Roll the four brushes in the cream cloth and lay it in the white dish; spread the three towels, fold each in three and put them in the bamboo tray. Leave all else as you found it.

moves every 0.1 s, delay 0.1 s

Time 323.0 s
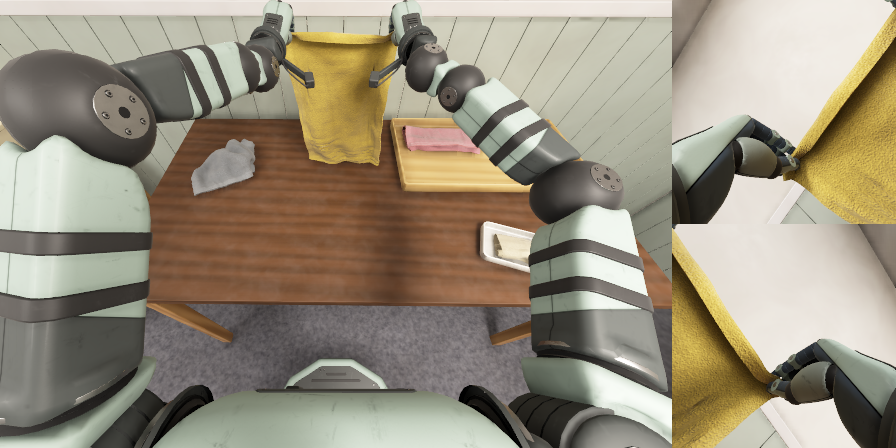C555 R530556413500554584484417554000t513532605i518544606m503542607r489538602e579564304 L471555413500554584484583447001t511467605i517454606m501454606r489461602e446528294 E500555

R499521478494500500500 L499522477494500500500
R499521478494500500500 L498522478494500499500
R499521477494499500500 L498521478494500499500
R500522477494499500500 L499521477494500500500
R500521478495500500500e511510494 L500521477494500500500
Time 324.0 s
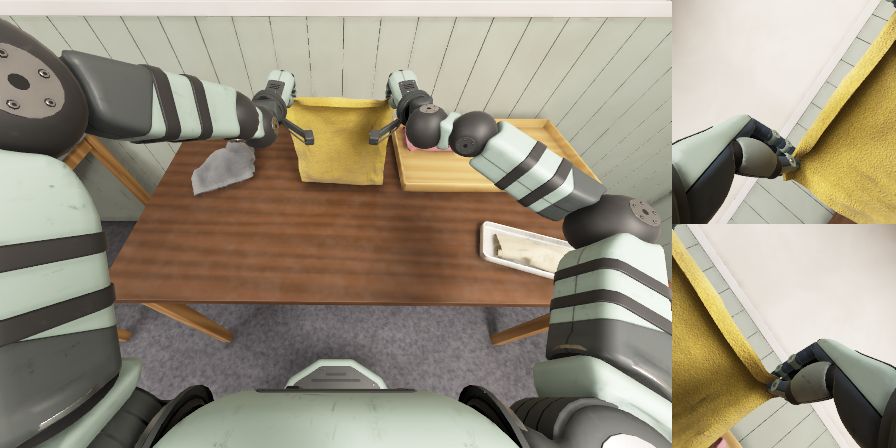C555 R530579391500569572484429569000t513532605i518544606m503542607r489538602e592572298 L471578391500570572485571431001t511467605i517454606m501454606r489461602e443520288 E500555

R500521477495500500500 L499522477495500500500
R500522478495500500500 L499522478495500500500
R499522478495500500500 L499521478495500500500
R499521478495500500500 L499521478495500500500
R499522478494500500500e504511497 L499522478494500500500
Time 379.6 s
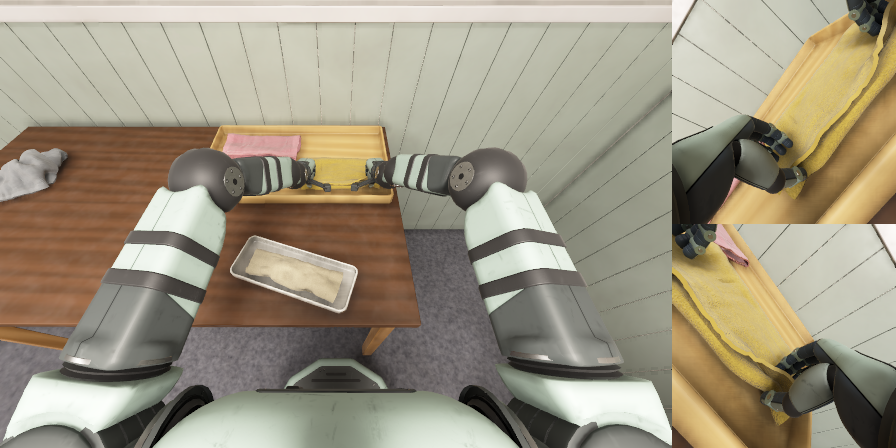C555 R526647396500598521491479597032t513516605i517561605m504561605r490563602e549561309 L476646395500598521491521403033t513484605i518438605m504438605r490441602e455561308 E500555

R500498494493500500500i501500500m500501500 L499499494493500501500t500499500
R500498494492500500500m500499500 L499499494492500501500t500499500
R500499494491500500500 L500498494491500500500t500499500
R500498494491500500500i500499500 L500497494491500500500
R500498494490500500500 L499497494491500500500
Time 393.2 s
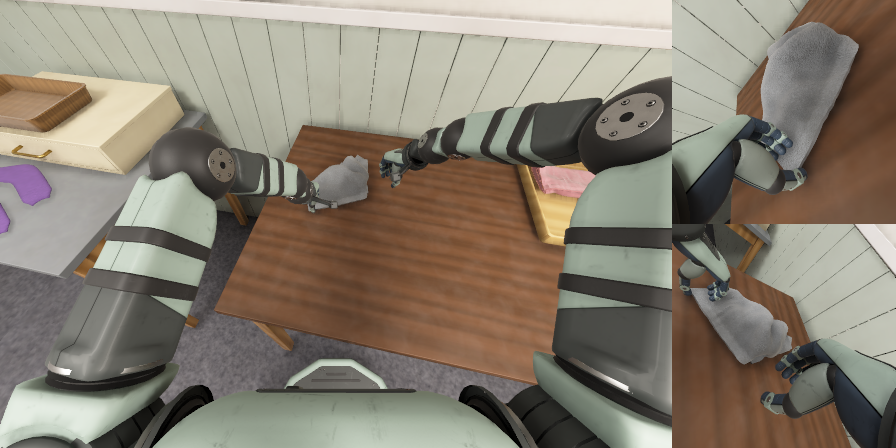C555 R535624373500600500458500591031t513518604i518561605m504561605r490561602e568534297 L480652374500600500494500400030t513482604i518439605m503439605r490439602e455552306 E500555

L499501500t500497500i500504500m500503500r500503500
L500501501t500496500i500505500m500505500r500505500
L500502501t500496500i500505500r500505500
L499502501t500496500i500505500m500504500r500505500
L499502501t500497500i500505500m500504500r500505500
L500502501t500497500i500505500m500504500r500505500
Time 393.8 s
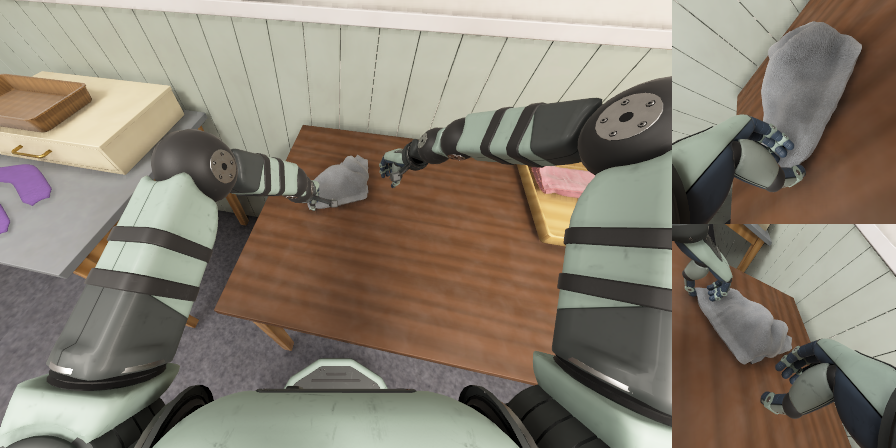C555 R535624373500600500458500591031t513518604i518561605m504561605r490561602e568534297 L480652375500600501494501400021t513478604i518444605m503444605r490444602e455553306 E500555

Lt500497500i500506500m500504500r500505500
Lt500496500i500506500m500504500r500505500
Lt500496500i500506499m500504500r500505500
L499503498t500496500i500506499m500504500r500505500
Lt500496500i500506500m500504501r500505500
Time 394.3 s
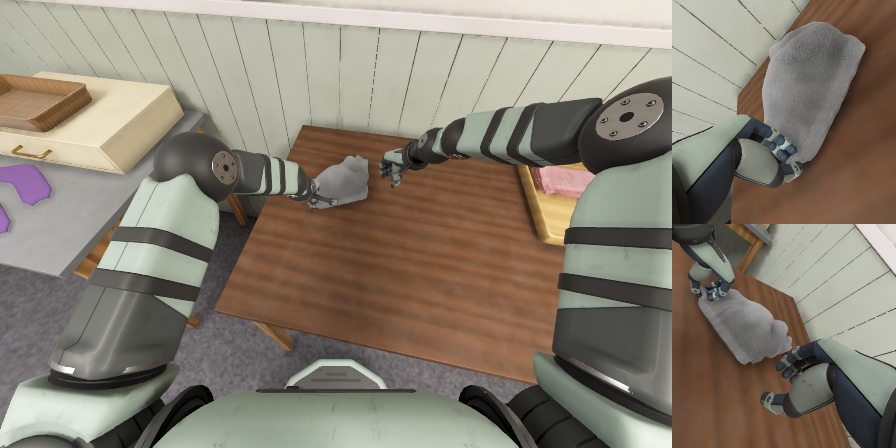C555 R535624373500600500458500591031t513518604i518561605m504561605r490561602e568534297 L480652376500600501494501400009t513473604i518452606m503451605r490452602e455554306 E500555

Lt500495500m500504500r500505500
Lt500494500i500506499m500505500r500505500
L500503497t500493500i499507498m500506500r500505500
Lt500497499
Lt500494498i499504498m500502499
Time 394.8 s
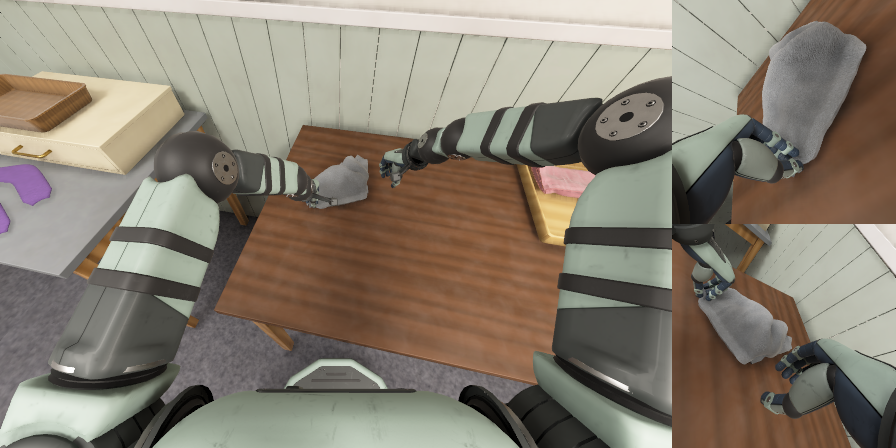C555 R535624373500600500458500591031t513518604i518561605m504561605r490561602e568534297 L480651376500600501494501400003t513472606i518457606m503455606r490459603e455554306 E500555

L500503497t501480493i499511495m501505497
Lt503468486i498517491m501508495
Lt505461479i496522488m501511494
hold
L499502498
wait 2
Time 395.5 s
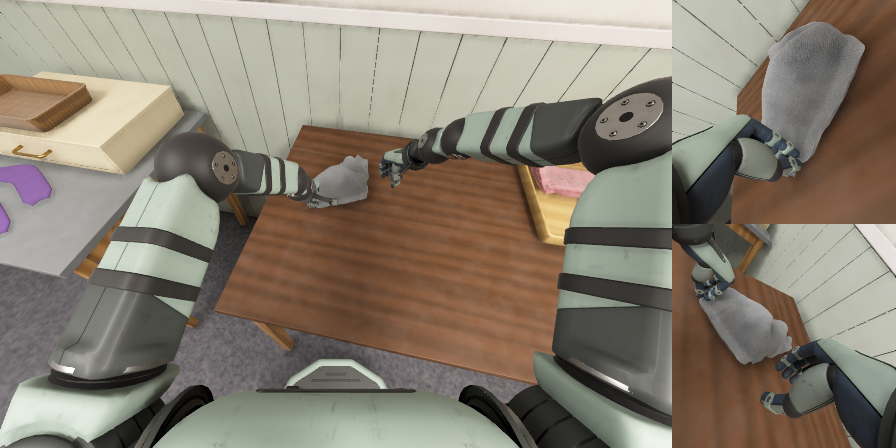C555 R535624373500600500458500591031t513518604i518561605m504561605r490561602e568534297 L480651376500600500494500400000t513470605i519458605m504457605r490461603e455554306 E500555

L499500498501500500500
L499496498502500499500
L498490498503500499500
L498484498505500499500
L497479497507500499500
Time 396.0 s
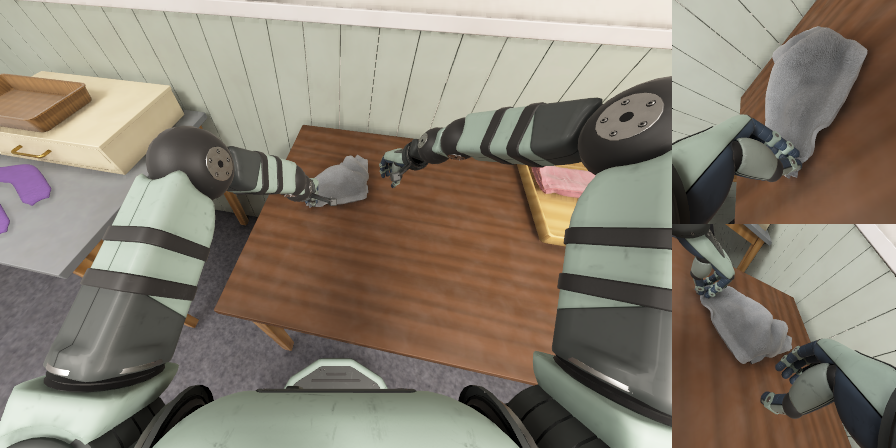C555 R535624373500600500458500591031t513518604i518561605m504561605r490561602e568534297 L479649376501600504494504400000t513469605i519458605m504457605r490461602e454552305 E500555

L496476496508500499500
L495476496509500499500
L495477497509500500500
L494477497509500500500
L493478496509500499500
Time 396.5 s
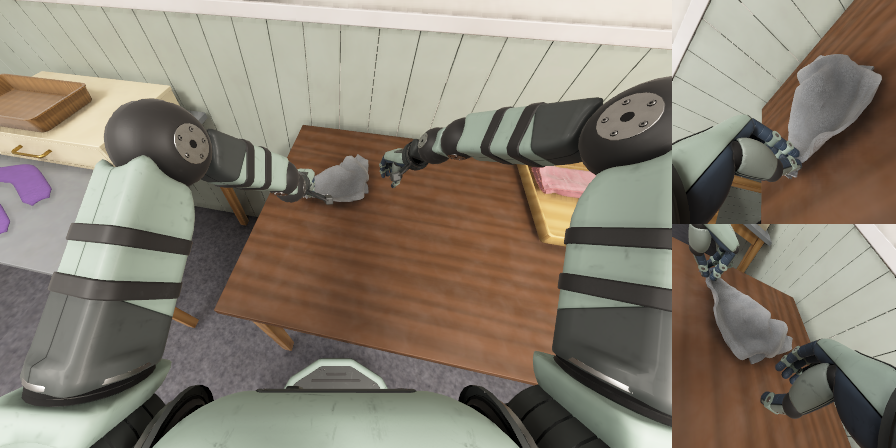C555 R535624373500600500458500591031t513518604i518561605m504561605r490561602e568534297 L478637375502598519493519402000t513469605i519458605m504457605r490461602e452542302 E500555

L491478496509499499500
L491478496508499499500
L491480496508500500500
L491484496507500500500
L494488497505500500500
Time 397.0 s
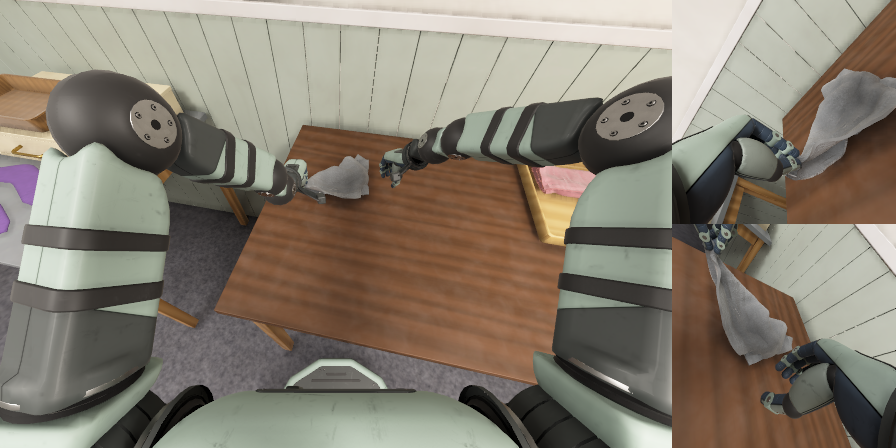C555 R535624373500600500458500591031t513518604i518561605m504561605r490561602e568534297 L473626374502594534494534406000t513469605i519458606m504457605r490461602e449534298 E500555

L496492498503500499500
hold
hold
hold
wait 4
R498500500500501500500
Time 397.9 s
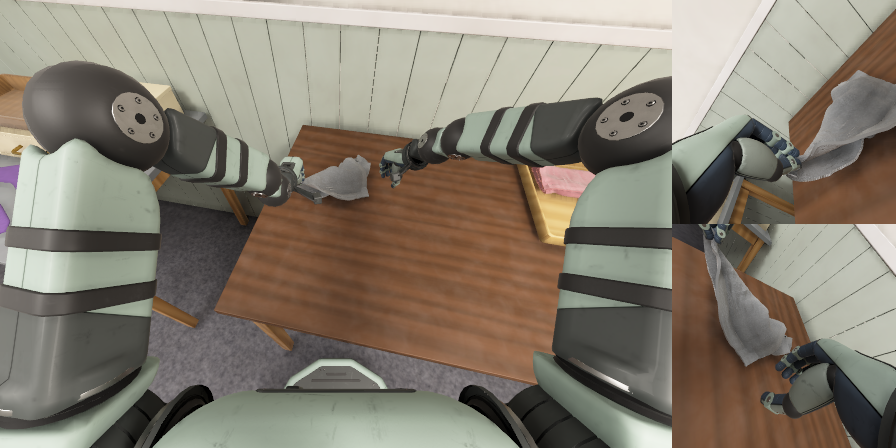C555 R535624373500600500458500591031t513518604i518561605m504561605r490561602e568534297 L472624373503593537494537407000t513469605i519458606m504457605r490461602e448532297 E500555

R495502502501503500500
R491506505502505500500
R488509509502507501500
R485513511502510501500
R484516512503511500500
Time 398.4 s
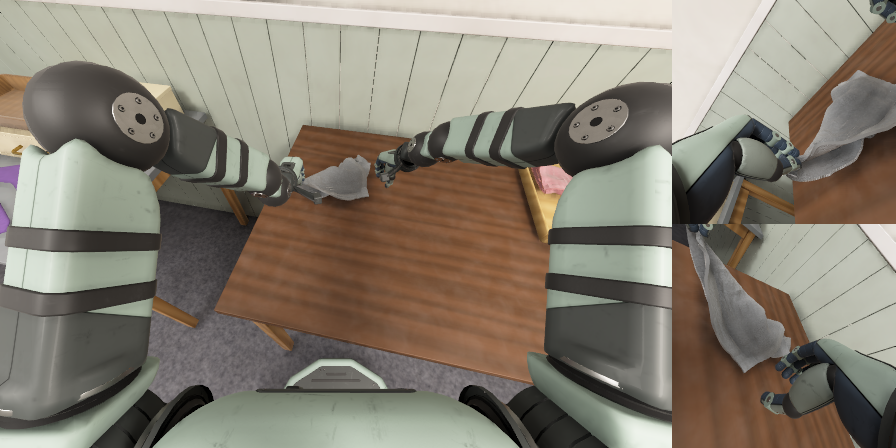C555 R530628377499600502468497595031t513518604i518561605m504561605r490561602e563538300 L472624374503593537494537407000t513469605i519458606m504457605r490461602e448532297 E500555

R484518511503511500500
R486520511503511501500
R487523511503510501500
R489524510502508500500
R491523509502507500500 L500499499
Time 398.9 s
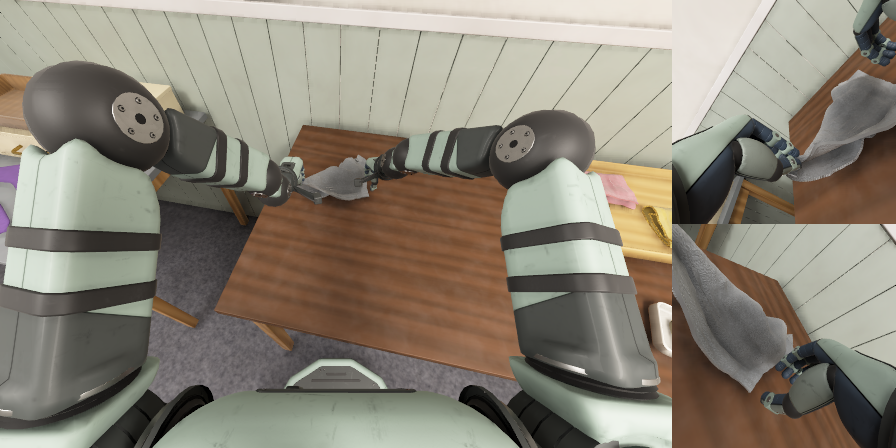C555 R524638383499600507485493599031t513518604i518561605m504561605r490561602e554546305 L472624373503593537494537407000t513469605i519458606m504457605r490461602e448532297 E500555

R493521507501506500500
R495516505501504500500
R497509502501502500500
R499503500
R500501499
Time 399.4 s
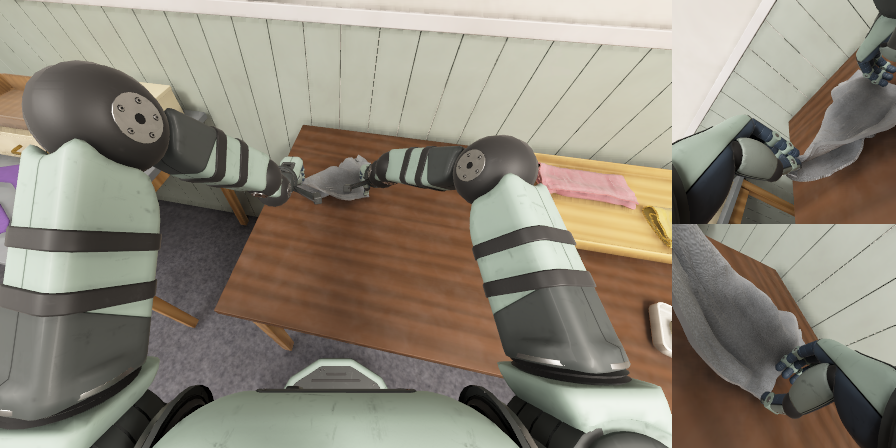C555 R521647386500600509492491599031t513518604i518561605m504561605r490561602e548556308 L472624373503593537494537407000t513469605i519458606m504457605r490461602e448532297 E500555

hold
hold
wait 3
R501498499
hold
hold
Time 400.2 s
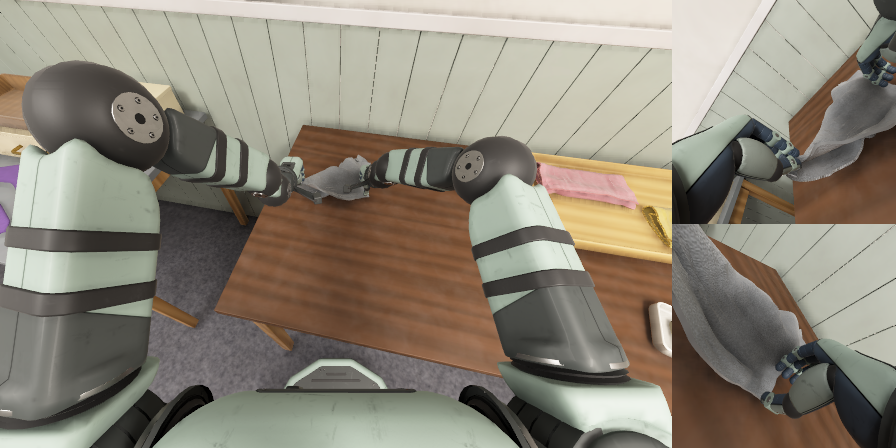C555 R521647387500600509492491599031t513518604i518561605m504561605r490561602e548556308 L472624373503593537494537407000t513469605i519458606m504457605r490461602e448532297 E500555

hold
R499503498499499500500
R497506498
R497507499499498500500
R497506500499498500500
R497507499498498500500
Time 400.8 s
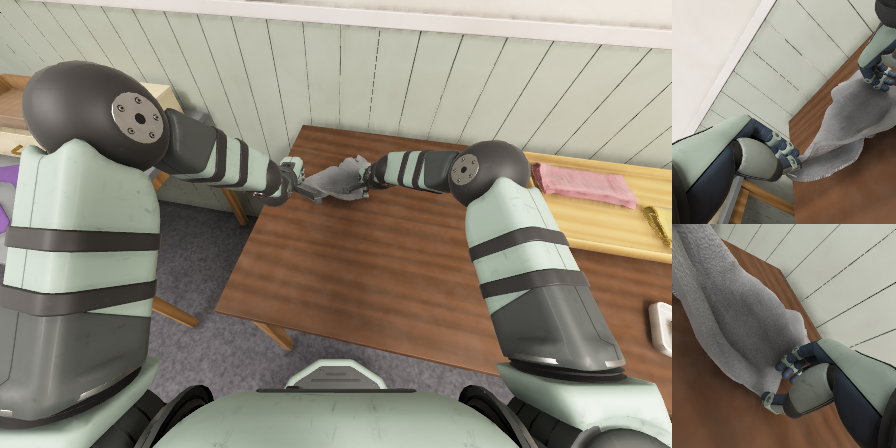C555 R520649387500600507490493599031t513518604i518561605m504561605r490561602e548558308 L472624373503593537494537407000t513469605i519458606m504457605r490461602e448532297 E500555

R497507498498497500500
hold
hold
R500499499
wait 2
R500500499
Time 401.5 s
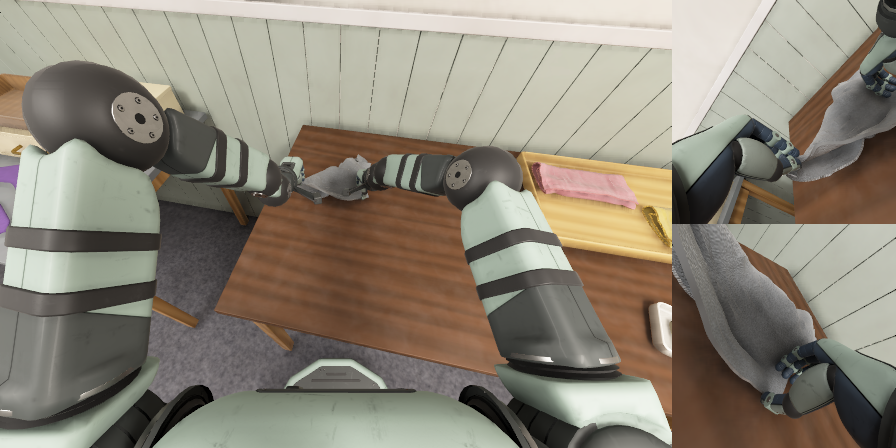C555 R519652386499600505487495599031t513518604i518561605m504561605r490561602e547561309 L472624373503593537494537407000t513469605i519458606m504457605r490461602e448532297 E500555

R500501499
R500502499
R500502499
R500502498
R500503498
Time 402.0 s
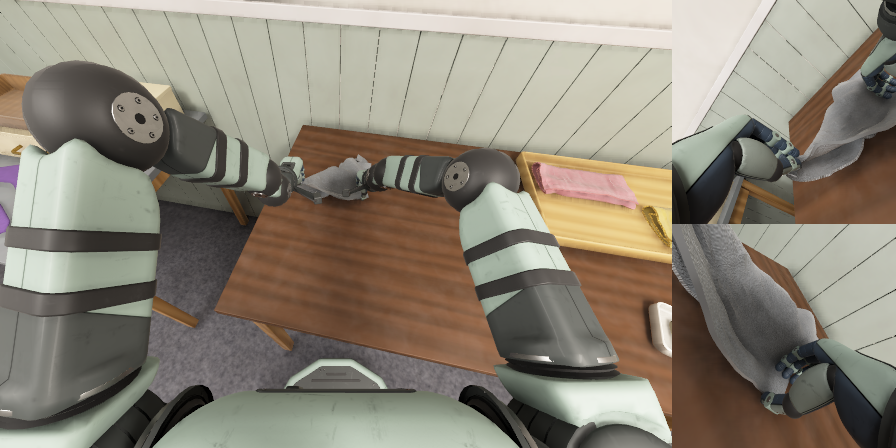C555 R519653387499600505487495599030t513518604i518561605m504561605r490561602e547562309 L472624373503593537494537407000t513469605i519458606m504457605r490461602e448532297 E500555

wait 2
Rm500501501
Rt500499501
Ri499500500m499501501
hold
Rt500501500i500498500m500499500r500499500
R501503500t500505500i500495500m500495500r500496500
R501503501t500506500
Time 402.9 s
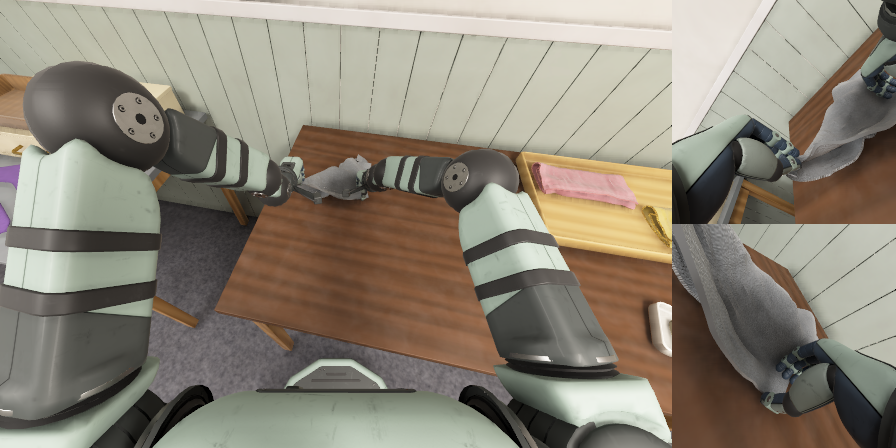C555 R519653387499600505487495599030t512518605i517560605m503560605r490561602e547562309 L472624374503593537494537407000t513469605i519458606m504457605r490461602e448532297 E500555

R500503501i500495500m500495500r500496500
R500502501t500506500i500495500m500495500r500496500
R500503501t500505500i500495500m500495500r500496500
R500503501t500506500i500495500m500495500r500496500
Rt500506499i500495500m500495500r500496500
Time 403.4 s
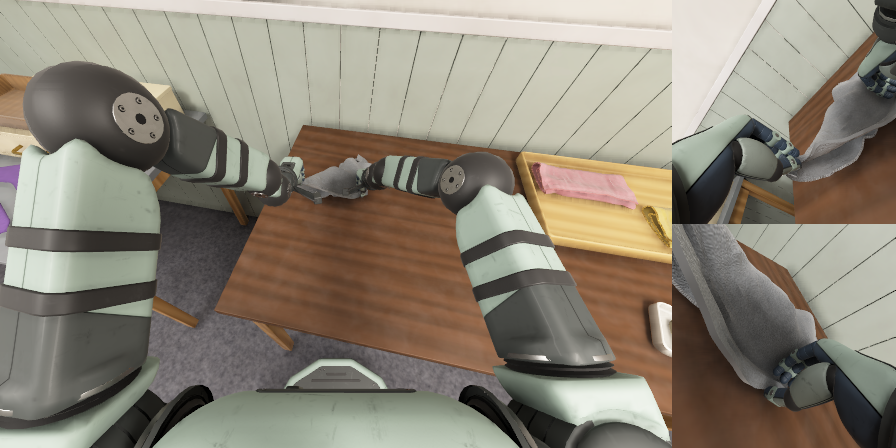C555 R519653389499600505487495599014t513526605i517553605m503552605r490554602e546563309 L472624374503593537494537407000t513469605i519458606m504457605r490461602e448532297 E500555

Rt500506499i500495500m500496500r500496500
Rt500505500i500495500m500496500r500496500
Rt500504500i500494500m500495500r500496500
Rt500505500i500493499r500496500
Rt500507500i500493499m500495500r500496500
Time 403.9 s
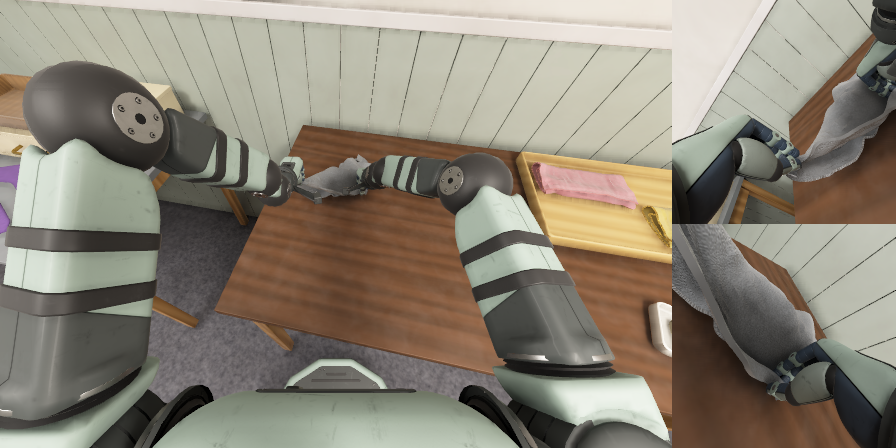C555 R519653389499600506487494599004t512531605i518548607m503547606r490548602e546564309 L472624374503593537494537407000t513469605i519458606m504457605r490461602e448532297 E500555

Rt500505500i500497499m500494500r500496500
Rt500507498i500495498m500498499r500495500
Rt502521493i499487496m501494497r500493500
R500504497t504533485i498480492m501490495
R500503497t505540477i497475488m501487493
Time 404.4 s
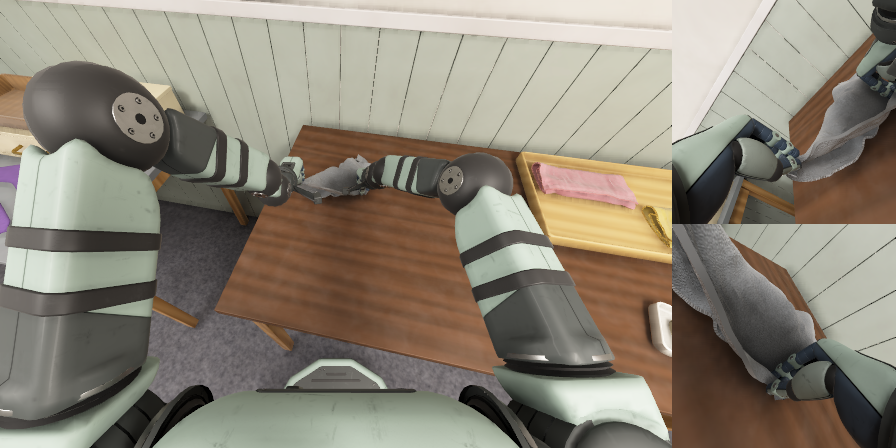C555 R519653389499600506487494599001t512531606i518546606m503545606r490540602e546564309 L472624374503593537494537407000t513469605i519458606m504457605r490461602e448532297 E500555

Rt505541477
hold
hold
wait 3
R500500497500500500500 L500497500
R501496496502499500500 L499495502501499501500
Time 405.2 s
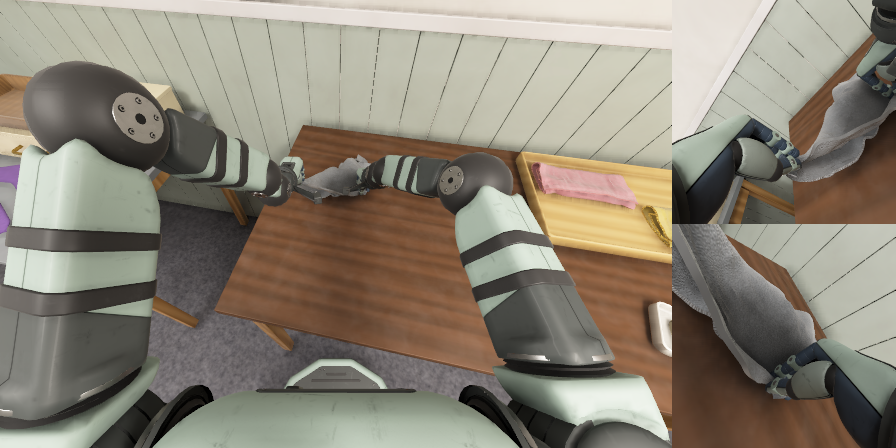C555 R519653389499600506487494599000t514532606i519544606m507545606r490538602e546564309 L472624374503593537494537407000t513469605i519458606m504457605r490461602e448532297 E500555

R501488496504498500500 L498491504502498502500
R502479497506497500500 L497486505503497503500
R503471497507497500500 L496482506503497503500
R504469496508496500500 L497481507503496503500
R504468497508496501500 L498479507504496503500
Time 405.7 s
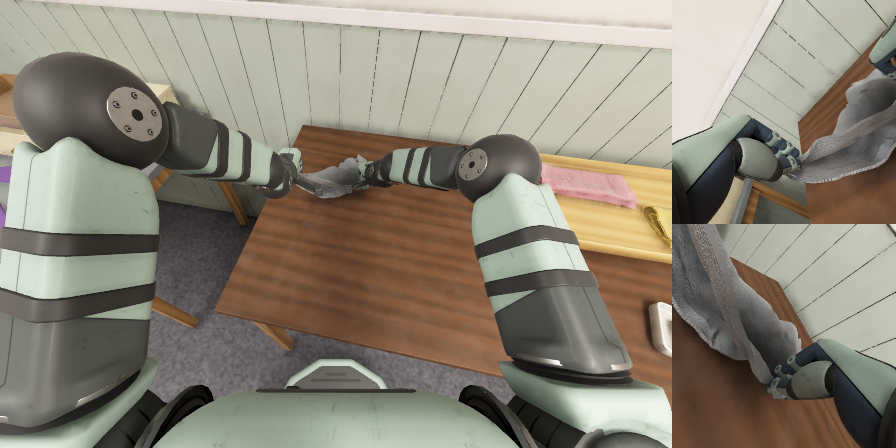C555 R520644388499599515483485597000t514532606i519545606m507545606r490538602e549556308 L470618377498591541497540409000t513469605i519458606m504457605r490461602e450530295 E500555

R505470497508496501500 L499479505504498503500
R505470497508496500500 L500478504504500502500
R504470497509496500500 L500477504505501501500
R503470497509496500500 L500477503505502501500
R503470498508496501500 L500477502505503501500
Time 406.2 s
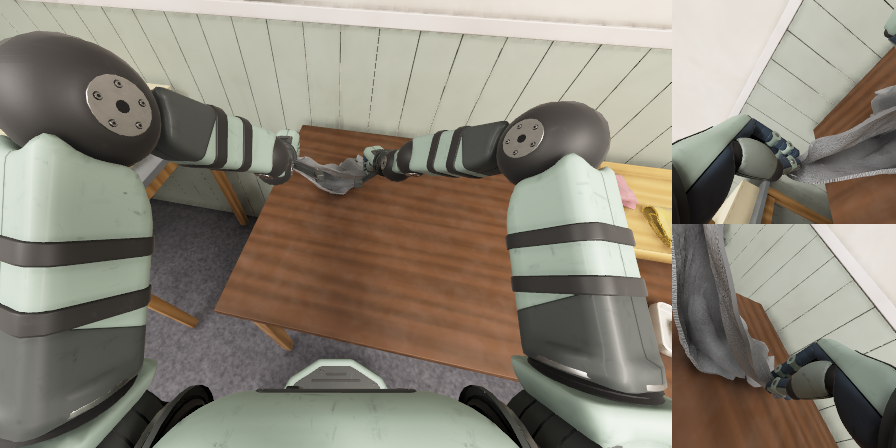C555 R522628388496595530476470593000t514532606i519545606m507545606r490538602e555543304 L470606380494588548497547412000t513469605i519458606m504457605r490461602e451526292 E500555

R504470498508496501500 L500478502505503500500
R504470497509496500500 L500477502506502500500
R503470497508497500500 L500477502506502501500
R502470497507499500500 L500476501505502501500
R502470497507501500500 L499476501505503501500
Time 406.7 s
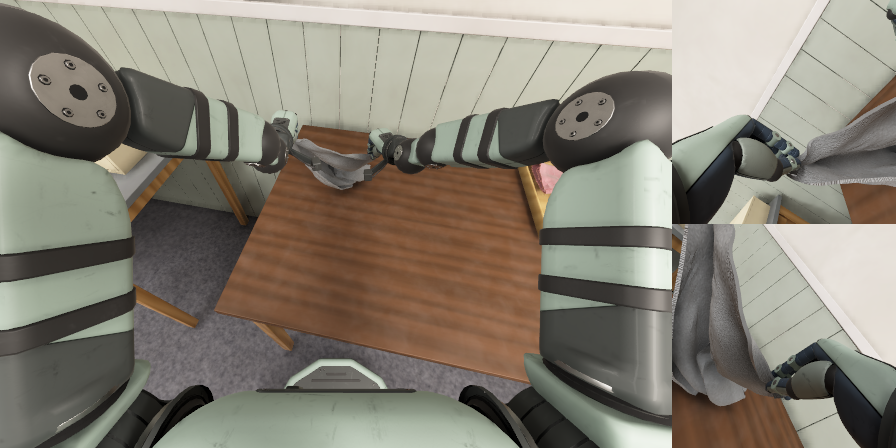C555 R524612387493590543471457586000t514532606i519545606m507545606r490538602e560534298 L470594382495583556492556417000t513469605i519458606m504457605r490461602e450521288 E500555

R501470497507502500500 L499476501505503500500
R501470497507502501500 L499476502505502500500
R501470497507502501500 L500477502505502501500
R502470497507503500500e504490491 L500476502505503501500
R502470497507503500500e503490491 L500476501505503500500
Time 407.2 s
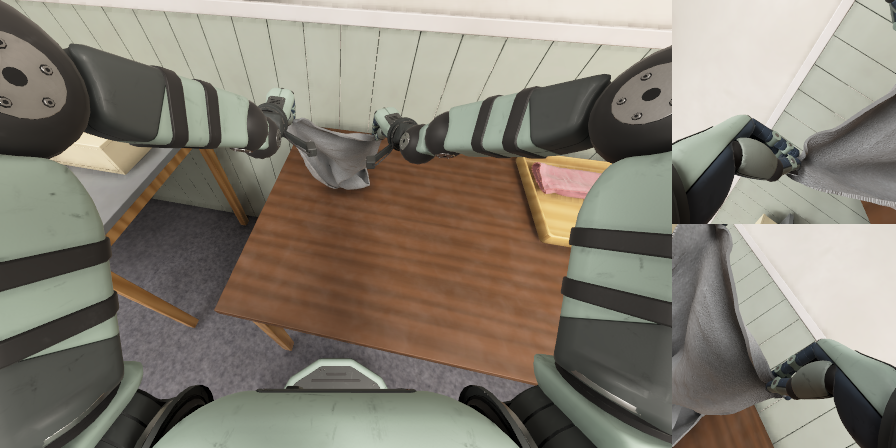C555 R524596387494584554474446580000t514533606i519545606m507545606r490538602e561526292 L470582384496577563488562423000t513468605i519458606m504457605r490461602e448517284 E500555

R502470498507503500500 L500476501505502500500
R500470498507502501500 L500477501505501500500
R500469498507502501500 L499477502505501500500
R501470497506503500500 L499477502504501500500
R501470498506502500500 L499477501504500500500
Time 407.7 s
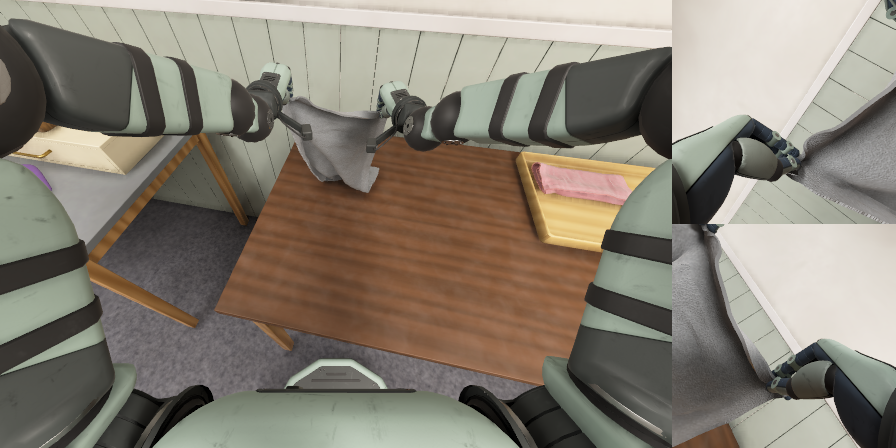C555 R525581387497576564479437574000t514533606i519545606m507545606r490538602e562520287 L470570385499572570485569429000t513468605i519458606m504457605r490461602e447513280 E500555

R500470498506501500500m497487493 L499476501504500500500
R500470499506501500500 L500477501504501500500
R500470499505501500500 L500477502504501500500
R500469500505501500500 L499477502504500500500
R501469500506501500500t505539478 L499476501504500500500
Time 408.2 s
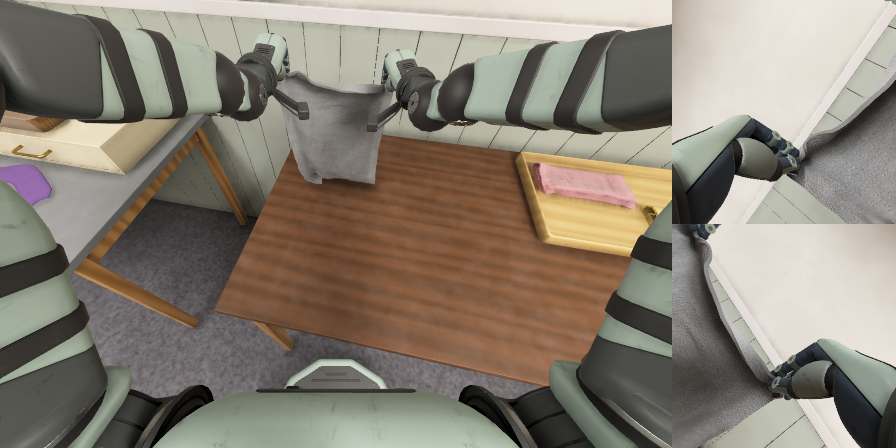C555 R526565387498570572480430568000t513534606i519546607m501542605r490538602e562515281 L470558387499567574485573434000t513468605i519458606m504457605r490461602e446511276 E500555

R500470500506501500500 L499476501505501501500
R500470501505501500500 L499476501505501500500
R500470501505501500500i496475487 L499477501504501500500
R500470501506501500500 L500477501504501500500
R500473501505501500500 L500479501504500500500
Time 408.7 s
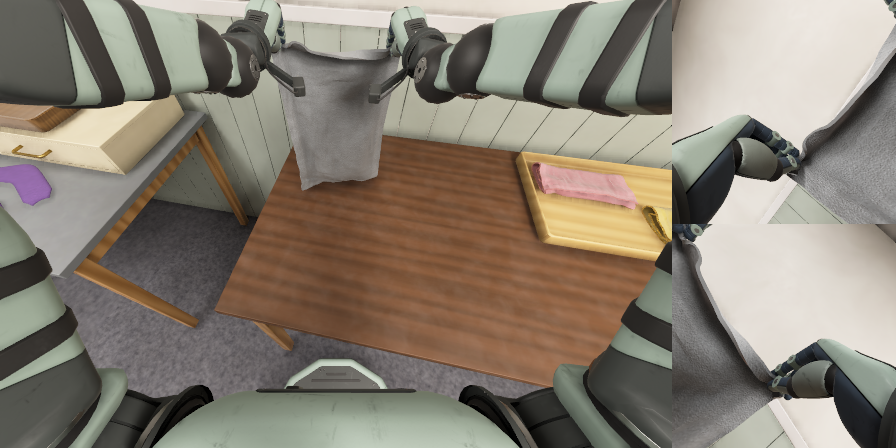C555 R526549388499562578481423561000t513534606i519546607m501542605r490538602e561511276 L470546388500561579483578440000t513468605i519457606m504457606r490461602e445509273 E500555

R500476501504500500500 L500482500503500500500
R500483500503500501500 L500487500502500500500
R500489500 L499492499502500500500
R500494499501500500500 L499496499
hold
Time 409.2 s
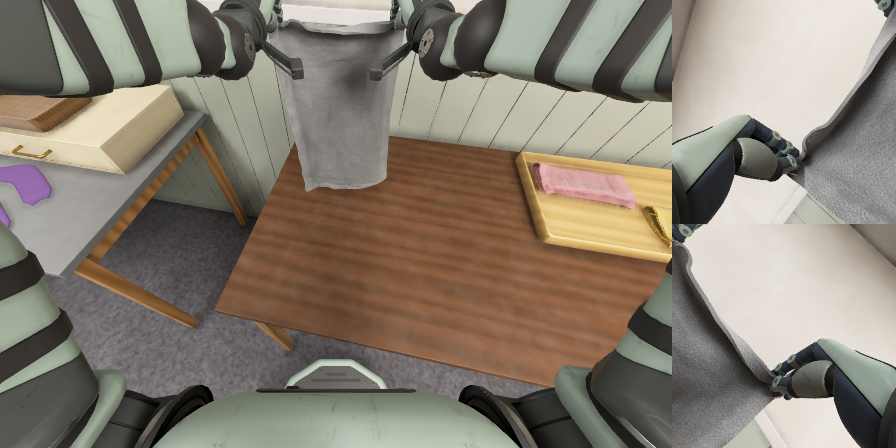C555 R526540389499558581482420557000t513535606i519547607m501542605r490538602e560510275 L470539389500557582483581443000t513468605i519457606m504457606r490461602e445508272 E500555

hold
hold
hold
hold
hold
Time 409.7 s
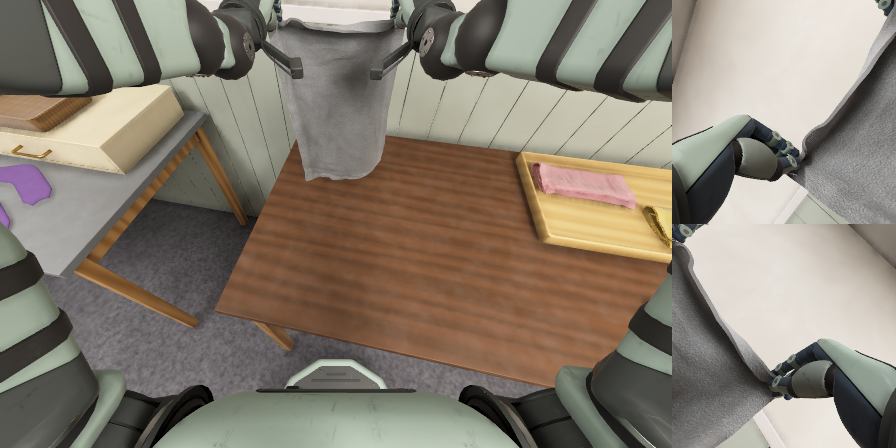C555 R526540389499558581482420557000t513535606i519547607m501542605r490538602e560510274 L470539389500557582483581443000t513468605i519457606m504457606r490461602e445508272 E500555

hold
hold
hold
hold
hold
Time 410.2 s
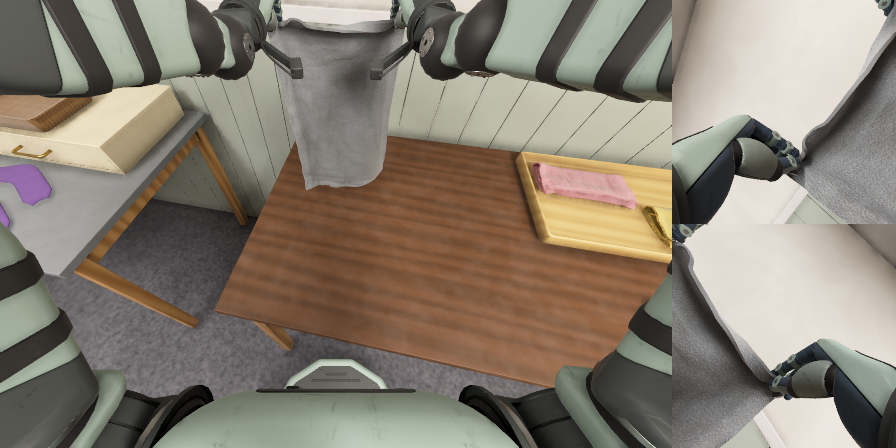C555 R526540389499558581482420557000t513535606i519547607m501542605r490538602e560510274 L470539389500557582483581443000t513468605i519457606m504457606r490461602e445508272 E500555

hold
B499499499
B497493497
B492483492
B487471487
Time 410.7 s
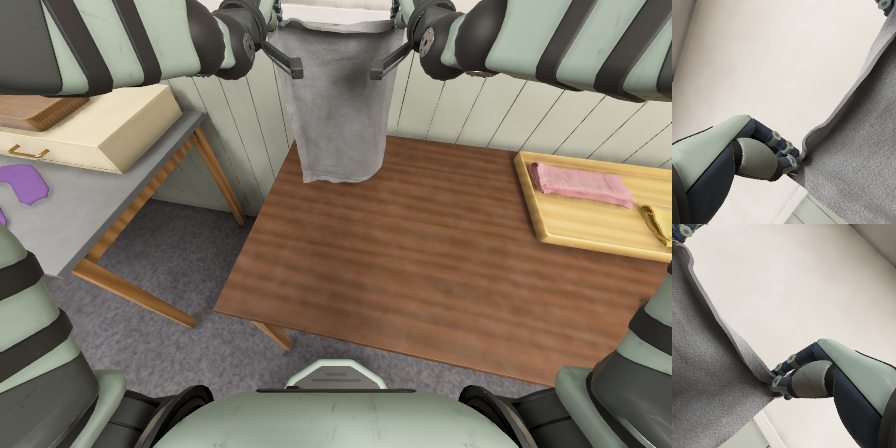C555 R526540389500558581482420557000t513535606i519547607m501542605r490538602e561510274 L470539389500557582484581443000t513468605i519457606m504457606r490461602e446508272 E500555

B481461482
B477452477
B473446474
L500499498 B471441472
B471441472
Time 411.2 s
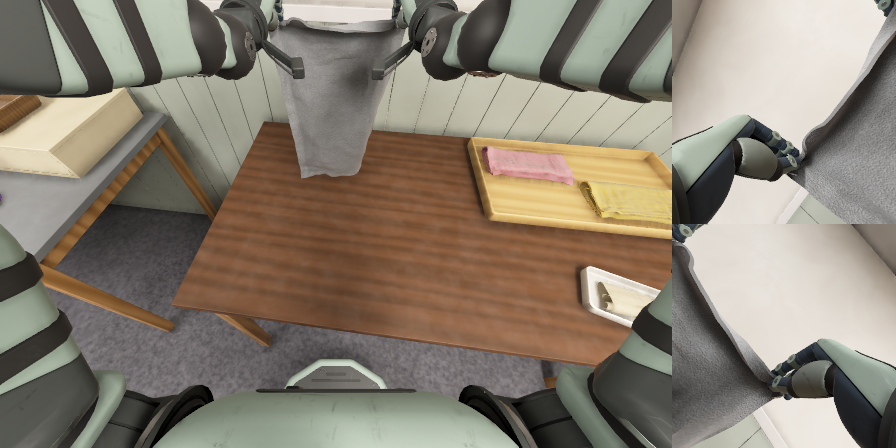C555 R526540389499558581482420557000t513535606i519547607m501542605r490538602e557510276 L470538389500557582483581443000t513468605i519457606m504457606r490461602e442508272 E500555

B472441472
B474446474
R498500500 B476450477
B479458480
B484467484
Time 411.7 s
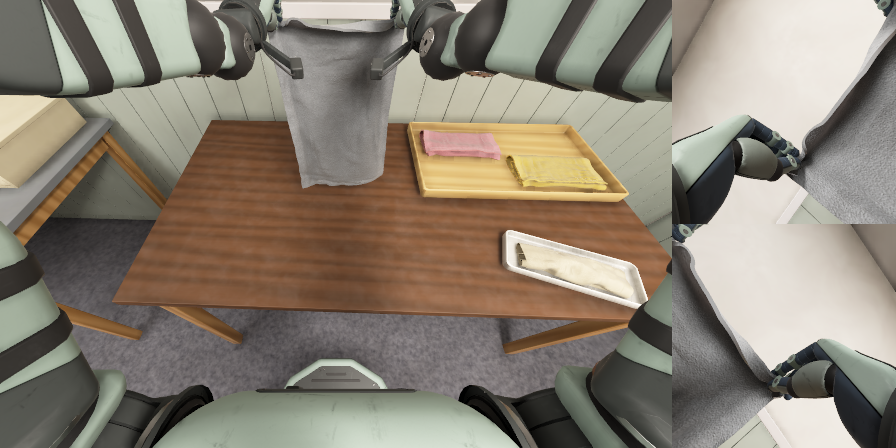C555 R526540389499558581482420557000t513535606i519547607m501542605r490538602e557510276 L469539389500557582483581443000t513468605i519457606m504457606r490461602e441508273 E500555

B490478489
B496490495
hold
hold
hold
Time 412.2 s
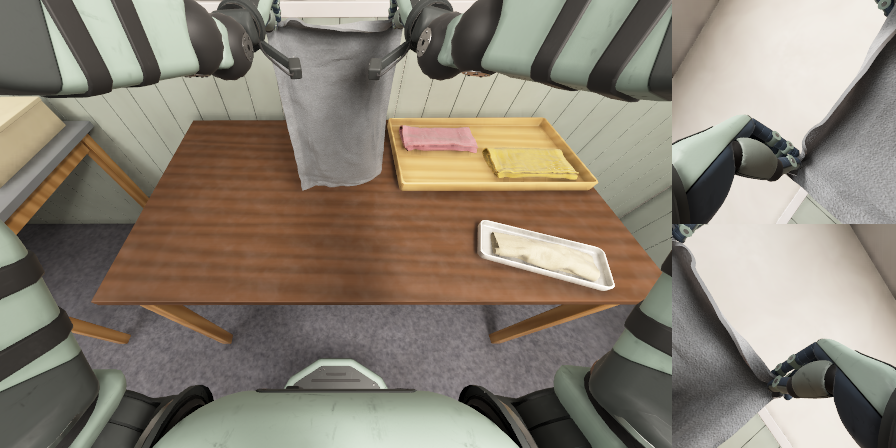C555 R525540390499558581482420557000t513535606i519547607m501542605r490538602e559510275 L469539390500557582483581443000t513468605i519457606m504457606r490461602e444509272 E500555

hold
hold
hold
hold
hold
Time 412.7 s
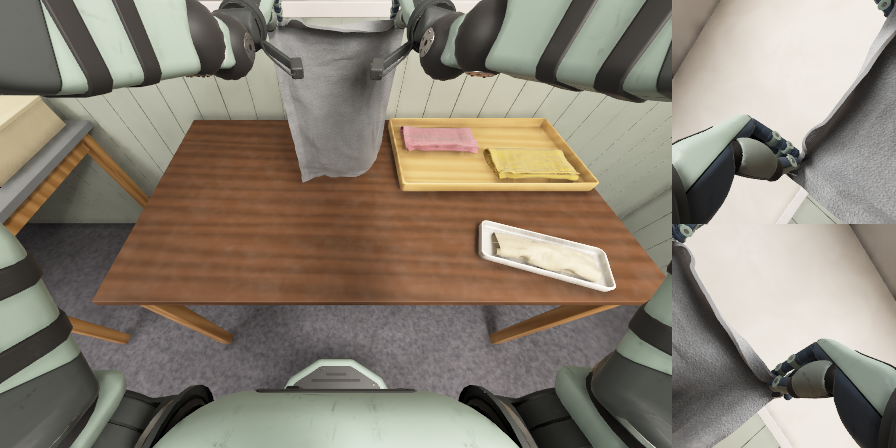C555 R526540389499558582482420557000t513535606i519547607m501542605r490538602e560510275 L470538389500557582483581444000t513468605i519457606m504457606r490461602e445508272 E500555

hold
hold
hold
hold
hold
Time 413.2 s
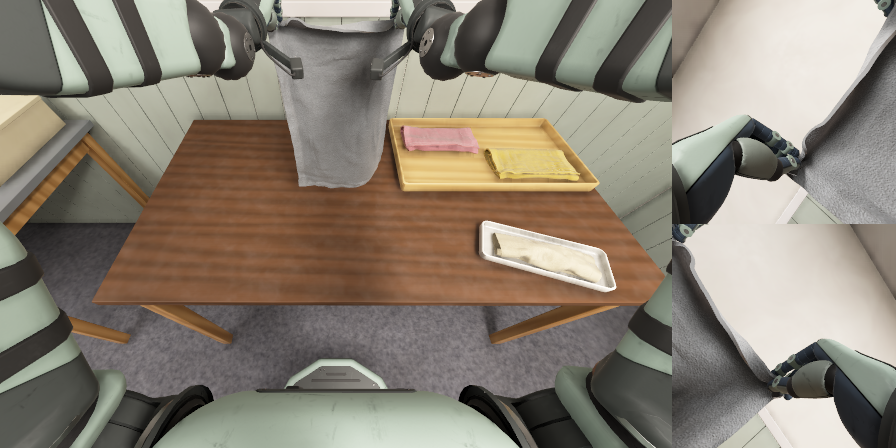C555 R526540389499558581482420557000t513535606i519547607m501542605r490538602e560510274 L470539389500557582483581443000t513468605i519457606m504457606r490461602e445508272 E500555

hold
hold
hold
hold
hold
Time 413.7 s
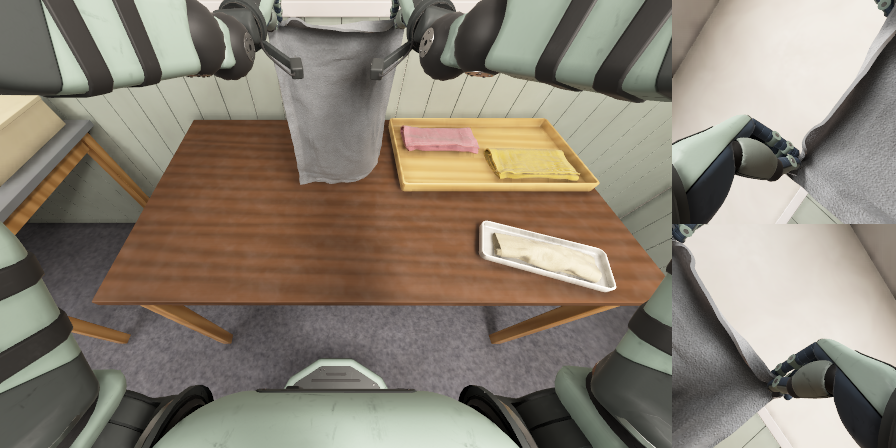C555 R526540389499558581482420557000t513535606i519547607m501542605r490538602e560510274 L470539389500557582483581443000t513468605i519457606m504457606r490461602e445508272 E500555

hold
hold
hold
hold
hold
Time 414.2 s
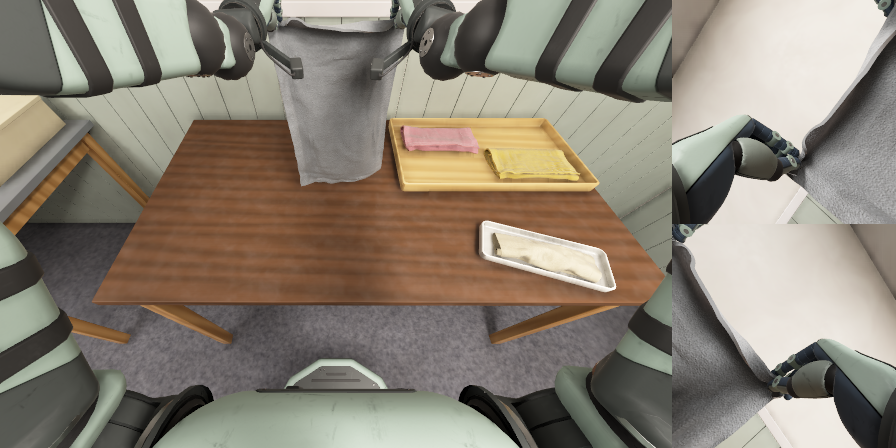C555 R526540389499558581482420557000t513535606i519547607m501542605r490538602e560510274 L470539389500557582483581443000t513468605i519457606m504457606r490461602e445508272 E500555

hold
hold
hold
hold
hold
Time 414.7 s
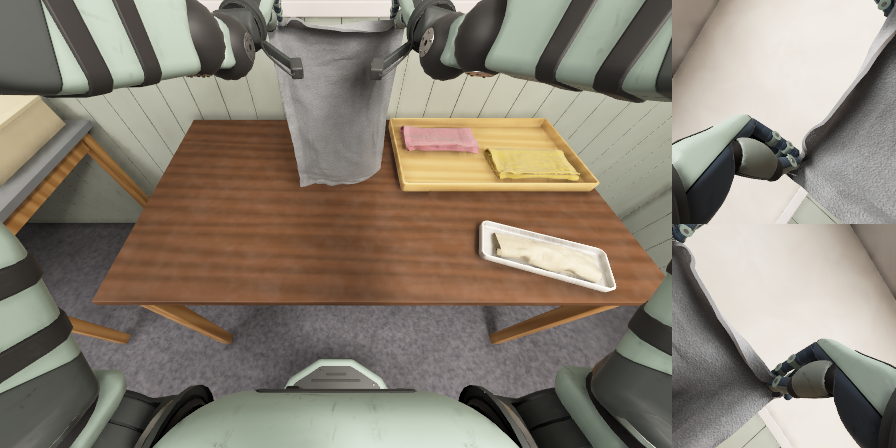C555 R526540389499558581482420557000t513535606i519547607m501542605r490538602e560510274 L470539389500557582483581443000t513468605i519457606m504457606r490461602e445508272 E500555

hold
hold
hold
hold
R500499502 L500499502
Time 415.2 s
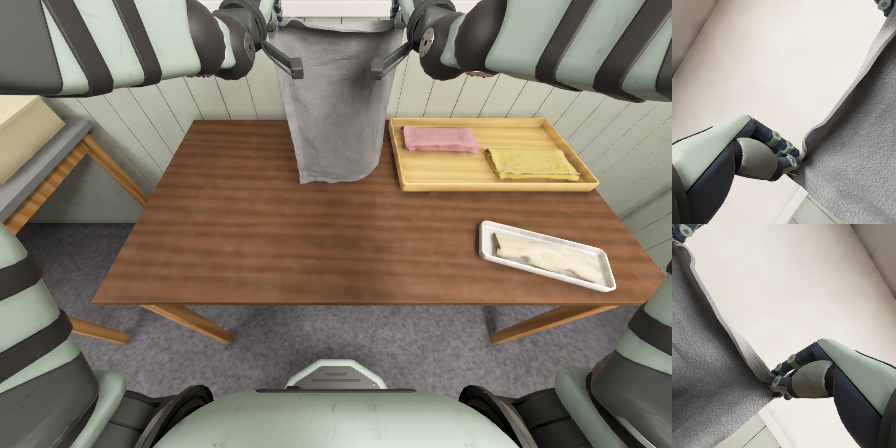C555 R526540389499558581482420557000t513535606i519547607m501542605r490538602e560510274 L470539389500557582483581443000t513468605i519457606m504457606r490461602e445508272 E500555

R501499506501500500500 L501500506501500500500
R501501514502500500500 L501501514
R502502522502500500500 L502502521502500500500
R502503528502500500500 L502503526503500500500
R502503530503500500500 L502504529503500501500
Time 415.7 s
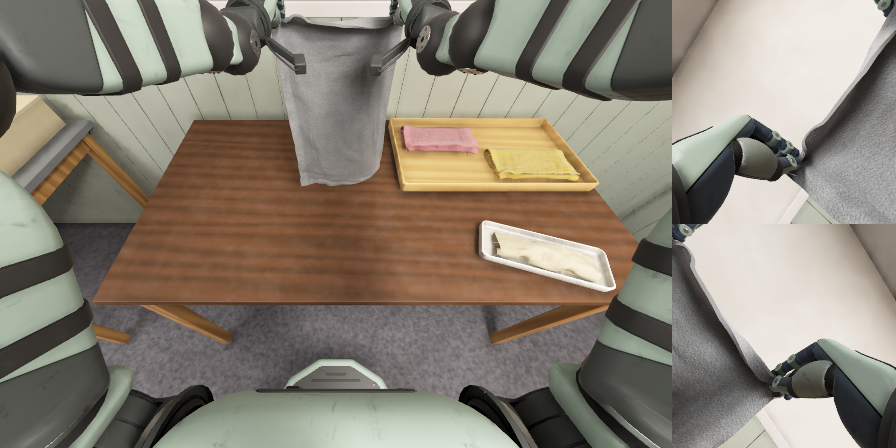C555 R526540397499556583482419555000t513535606i519547607m501542605r490538602e559513279 L470539397500556583483582445000t513468605i519458606m504457606r490462602e446511277 E500555

R502504530504500500500 L501505529503500501500
R501505529504500501500 L501505528504500500500
R500507528504500501500 L500507527504499499500
R500509528504500501500 L500509527504499499500
R500511526504501501500 L500511524504500499500
